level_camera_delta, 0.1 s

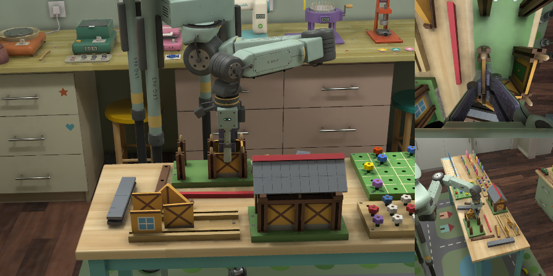R 30 745 1536, -1 100 0, 0 0 100, 6. Base. Camera 831, -1 41 91, 100 3 0

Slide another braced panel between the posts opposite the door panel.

R500500500500500500514
